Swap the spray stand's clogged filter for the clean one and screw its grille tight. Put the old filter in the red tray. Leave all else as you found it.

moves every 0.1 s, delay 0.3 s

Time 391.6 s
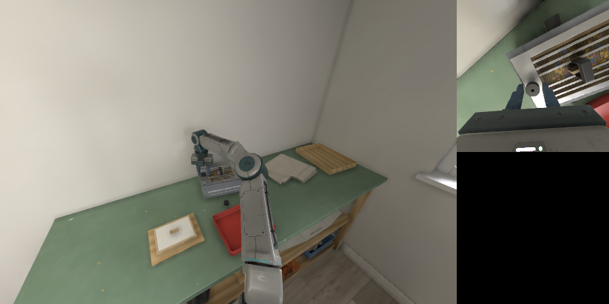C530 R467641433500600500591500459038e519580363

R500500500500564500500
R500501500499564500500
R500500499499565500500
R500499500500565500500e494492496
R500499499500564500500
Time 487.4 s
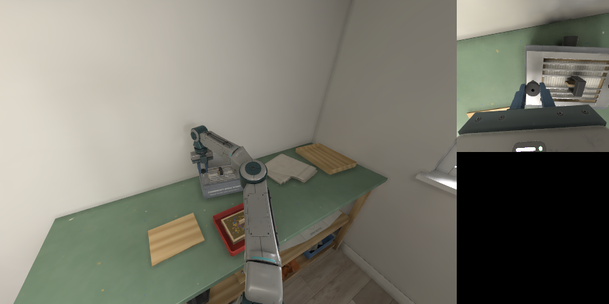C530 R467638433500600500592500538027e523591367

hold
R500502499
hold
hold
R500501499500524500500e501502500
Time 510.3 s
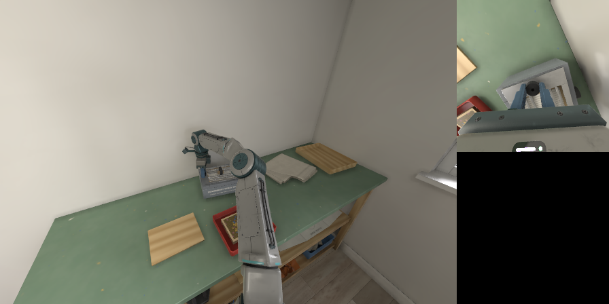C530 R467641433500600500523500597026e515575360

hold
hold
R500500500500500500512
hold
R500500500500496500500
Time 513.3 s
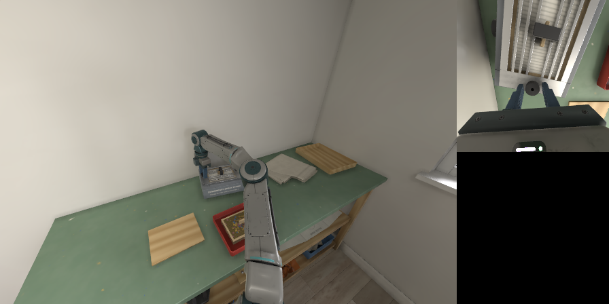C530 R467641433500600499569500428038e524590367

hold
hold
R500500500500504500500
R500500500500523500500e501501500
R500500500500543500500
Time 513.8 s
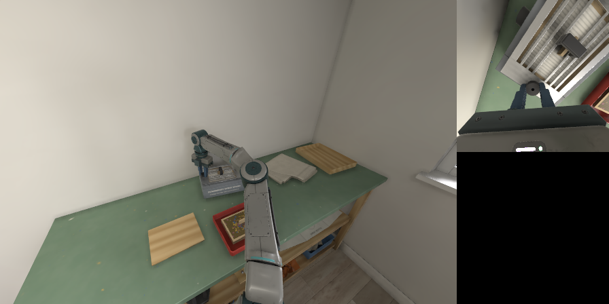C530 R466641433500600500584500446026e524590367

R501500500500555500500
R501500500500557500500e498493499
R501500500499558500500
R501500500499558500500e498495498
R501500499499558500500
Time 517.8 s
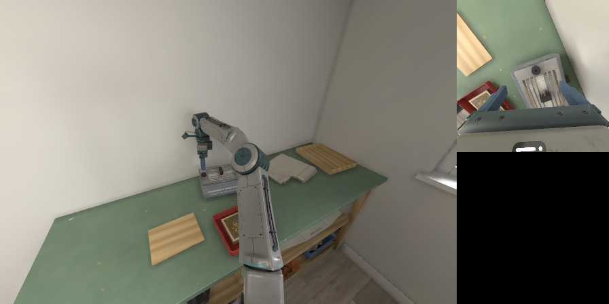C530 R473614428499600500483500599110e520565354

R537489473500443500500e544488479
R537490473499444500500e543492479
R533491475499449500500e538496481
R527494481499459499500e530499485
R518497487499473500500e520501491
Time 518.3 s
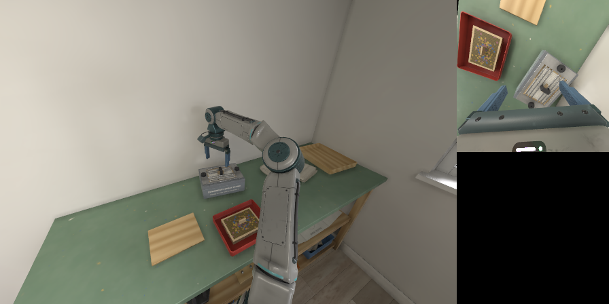C530 R491607414500600501409499542110e542557343

R508498494499487500500
hold
hold
hold
hold
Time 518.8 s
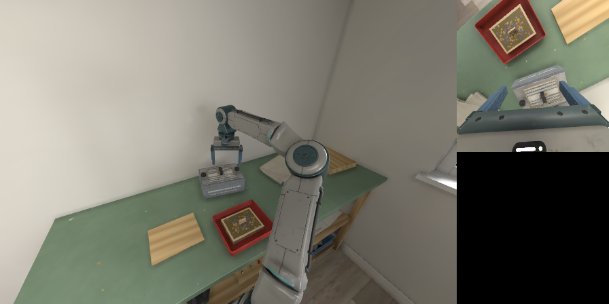C530 R499605409500600500400500500110e551557339

hold
hold
hold
hold
hold
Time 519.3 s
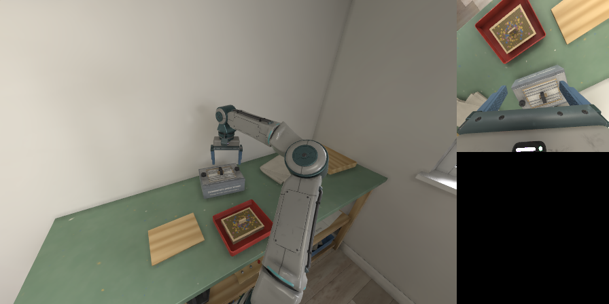C530 R499605409500600499400500501110e551557339

hold
hold
hold
hold
hold
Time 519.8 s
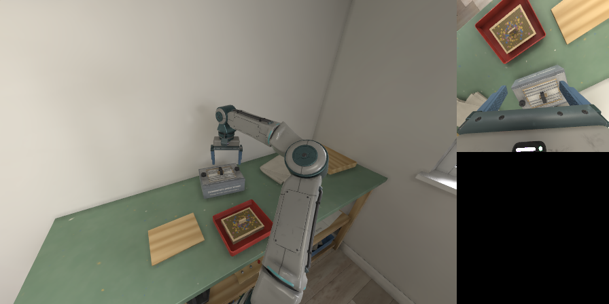C530 R499605409500600499400500501110e551557339

done
